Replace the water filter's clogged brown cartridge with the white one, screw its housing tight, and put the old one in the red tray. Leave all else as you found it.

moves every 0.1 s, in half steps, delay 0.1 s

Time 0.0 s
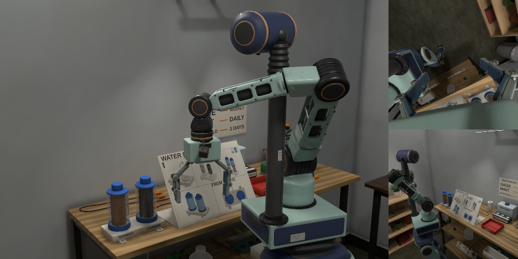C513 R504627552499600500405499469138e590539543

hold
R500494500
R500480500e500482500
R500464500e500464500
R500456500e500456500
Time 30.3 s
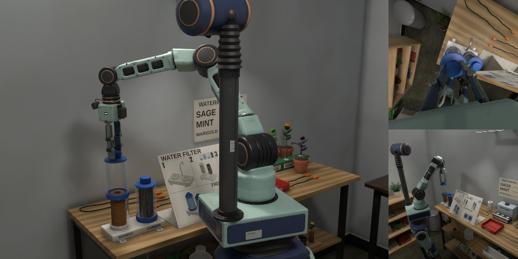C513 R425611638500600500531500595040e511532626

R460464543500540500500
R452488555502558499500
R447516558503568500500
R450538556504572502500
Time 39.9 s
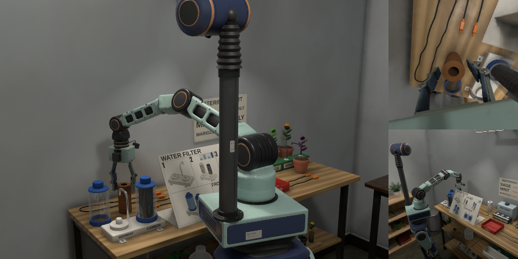C513 R423666690500600501591500459080e493570644

R513434513
R526442525502498499500
R542464543505496496500
R555484556509494495500e531486516
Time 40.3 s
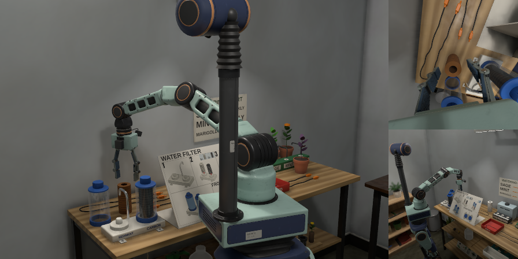C513 R427654694500600502592500460080e496565643

R570498570512492496500
R578500581512492496500
R584502584512492496500
R584504584513492494500
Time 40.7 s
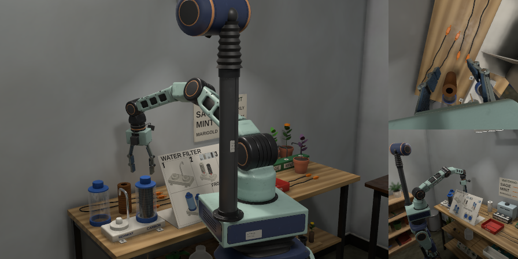C513 R443654710504599510594500465080e504562647

R585502586513494494500
R582500585513494497503
R584502584513492497500
R588502586515492496500
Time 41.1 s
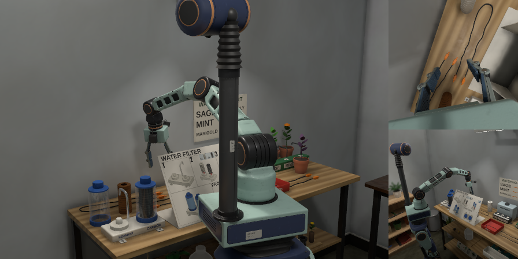C513 R465654731506597522596500471083e515562652

R584502584515492496500
R581502584515492496500
R583502587515492496500
R586502587513492497500
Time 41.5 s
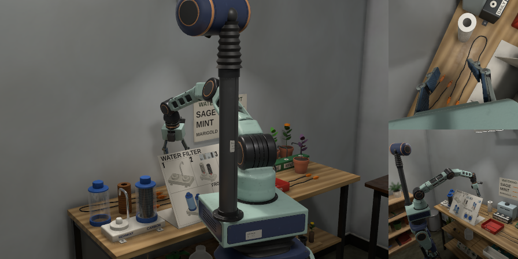C513 R481655748508595531597500476083e521563655

R581500584514492499500
R578502581514492499500
R562502563512494498500
R544502544509496498500
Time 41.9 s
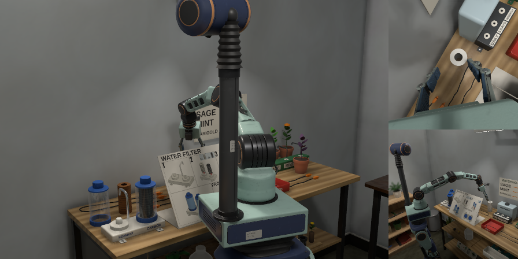C513 R499655765507591540598500482083e529569660

R520498522
hold
hold
R497500500
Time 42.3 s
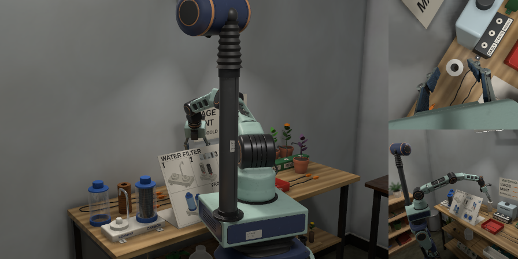C513 R503655770507590543599500484083e532572661

hold
hold
R503518503
R505536506500500500495
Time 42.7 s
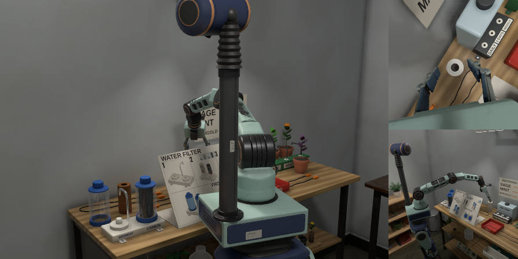C513 R503656770507590543599500483083e531573661

R504546505
R501544502500500500493
R500538500
R500534500
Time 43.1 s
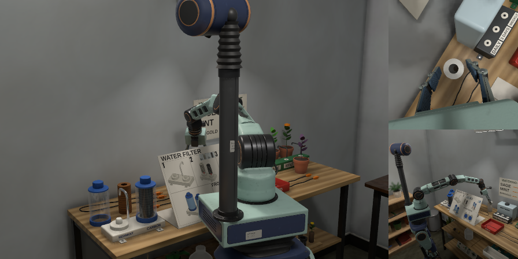C513 R504665770507590543599500483076e531577662

R501518502
hold
hold
R500500500500500500475
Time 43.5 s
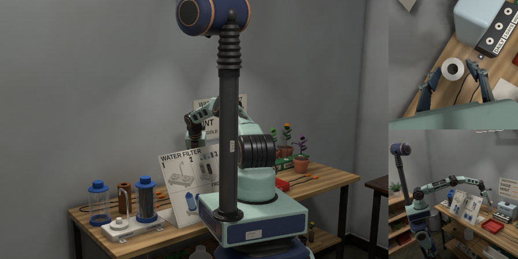C513 R504668771507590543599500483076e531580663

hold
hold
hold
hold
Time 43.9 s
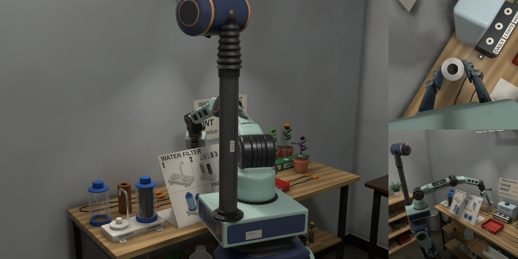C513 R504668771507590543599500483055e531580663

hold
R500500500500500500495
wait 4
R491474482500502500500
R481446464e507430484
R469420446500504500500e503410472
R461416433500504500500e495404463
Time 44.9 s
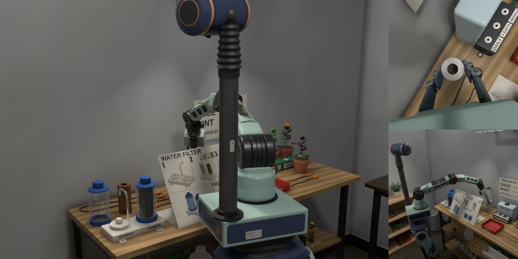C513 R502663767508590543598500483055e531572661

R455420426499504498500e489408455
R454422418499504498500
R452426415497504500500
R450428417497506500500
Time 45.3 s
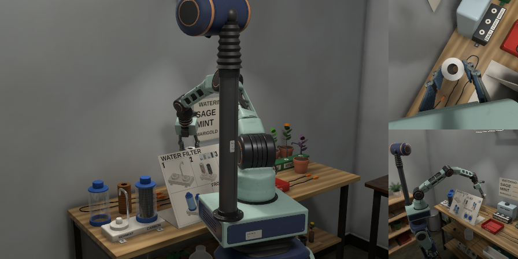C513 R492645751509589544598500480055e530551651

R450430417
R450430417499504498500
R449428415500506500500
R450430417
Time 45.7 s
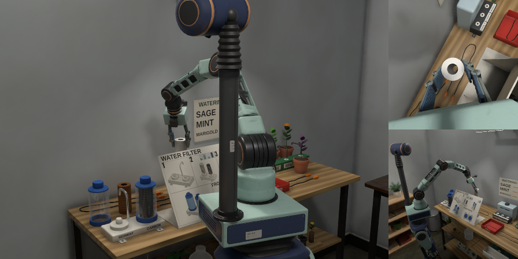C513 R481629733510590543597500477055e526536639

R449430418497504500500
R448428416497504500500
R449430418499506498500
R449428415
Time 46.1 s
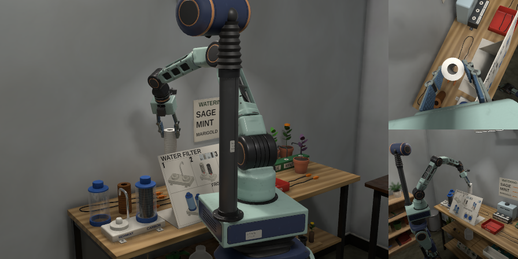C513 R471614715512590542596500473055e524527627

R449428415500504500500
R449434415498504501500
R447448412498506501500
R442468406
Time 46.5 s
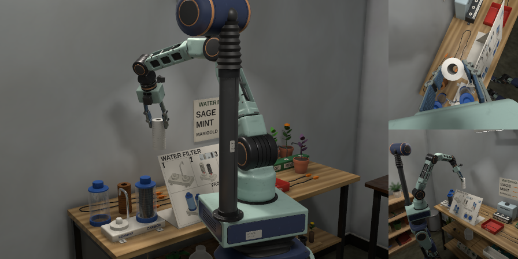C513 R460599696513590542595500470055e521521616

R442494403499504498500
R443518402499504498500
R444538406500504500500
R444552409500504500500
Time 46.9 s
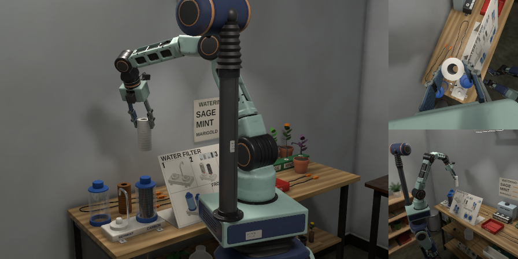C513 R447596674515590541594500467055e516520610

R445560410500504500500
R449562415500504500500
R454570418498504501500
R459576430498504501500
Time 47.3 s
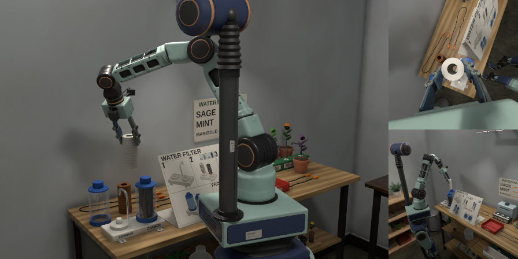C513 R435609655517590541593500464055e506524608

R469590446498504501500
R476602458500504500500
R479608465500504500500e452544513
R483604473
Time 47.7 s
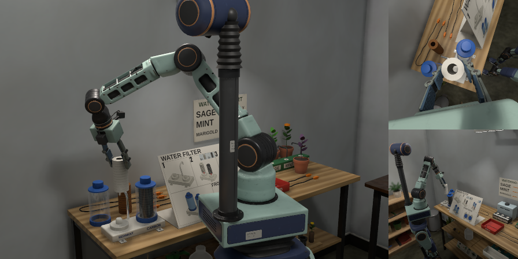C513 R427629642518590540592499460055e495531607

R491586482498502501500
R497564490
R500530497
hold
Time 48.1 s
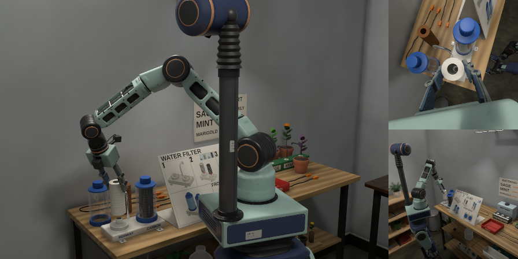C513 R425648637519590540591499459055e486539610

hold
hold
hold
R500500500
R500504500
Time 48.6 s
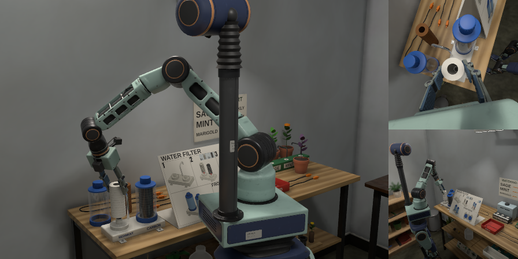C513 R425649637518590540591499459055e486540610

R498508501
R498510501
R500510500
R502510499
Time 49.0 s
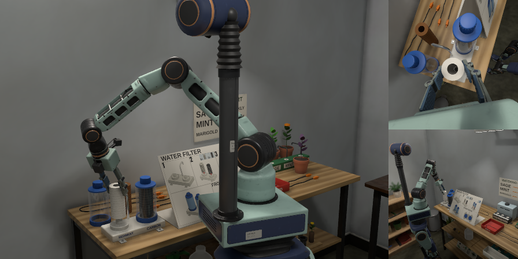C513 R425651638519590540591499459055e485541610

R502510499
R500510500
R500510500
R500510500
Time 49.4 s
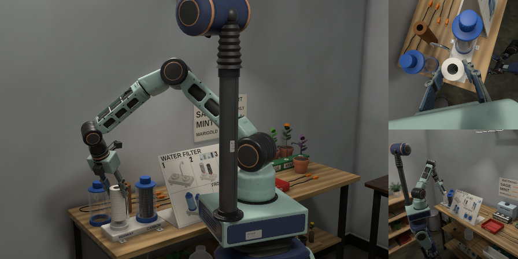C513 R425653638519590540591499459055e485541610

R498512501501500502500
R498510501
R498510501
R498510501
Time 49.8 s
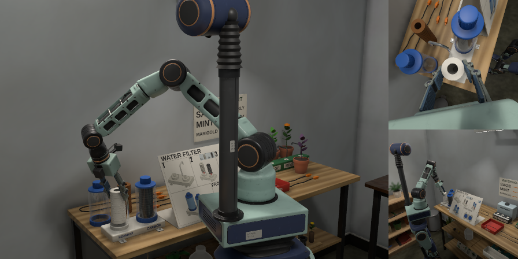C513 R425655637519590540591499459055e484542611

R497510500501500502521
hold
R498502501
hold
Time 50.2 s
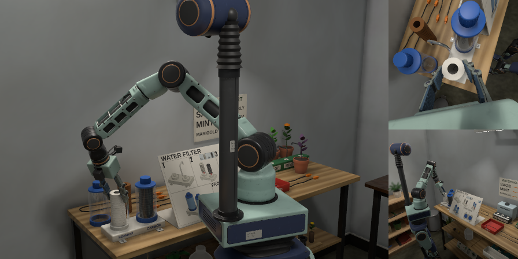C513 R425657637518590540591500459062e483543611

hold
hold
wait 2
R500476500
R498450501
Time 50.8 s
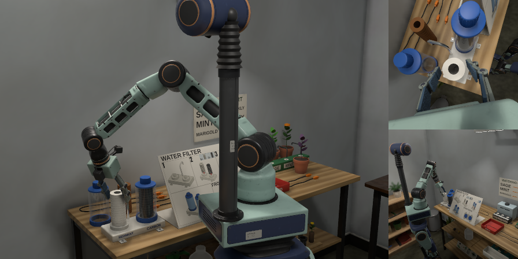C513 R425657638518590540591500459076e483543611

R492438506
R485442517496500501500
R471460531485500504500
R461476544476500509497
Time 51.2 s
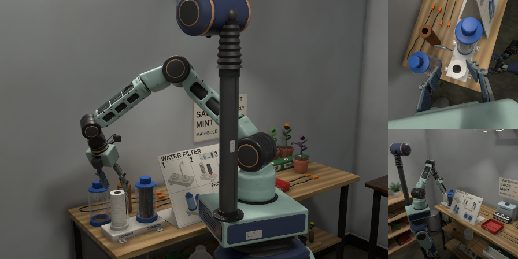C513 R423645639517590539591500459076e487539610

R450494559472500513500
R440502566470500514500
R434504571469500515500
R437504569469500515497
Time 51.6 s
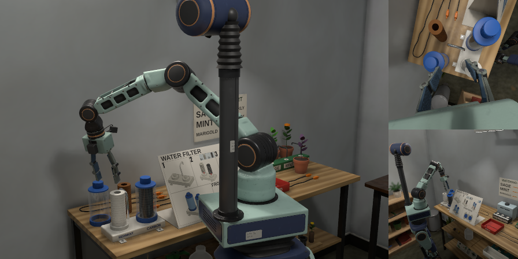C513 R412642651510598520591499459073e487547622

R449504557474500513500
R463504540485500510500
R481500518494500505500
hold
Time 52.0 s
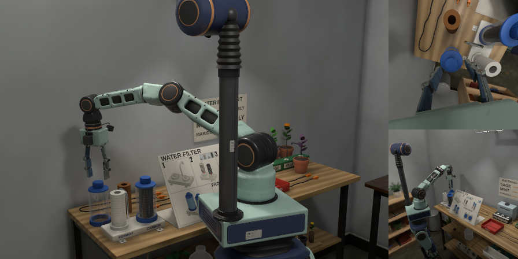C513 R402643664502600501591499459070e482565630

hold
hold
hold
R500520500501500502495
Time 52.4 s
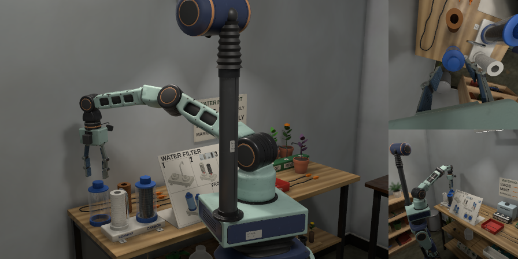C513 R401643664501600500591499459070e481566630

R502540499501500502490
R502546499
R500538500
R500522500
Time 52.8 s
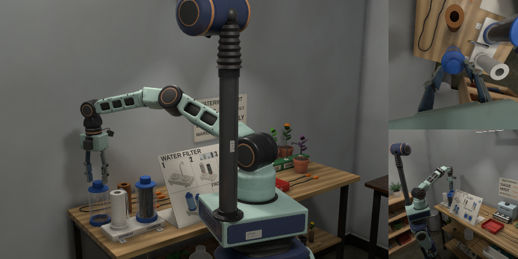C513 R401649664500600501591500459060e482567631

hold
R501500502
R501500502500500500466
R500500500
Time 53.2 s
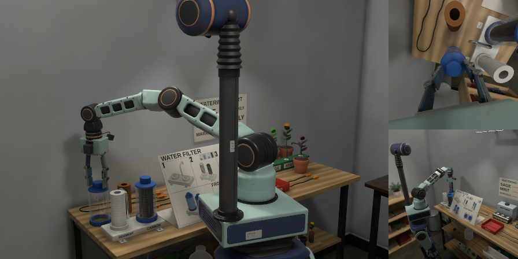C513 R401652664500600501591500459060e481568631

hold
hold
hold
hold
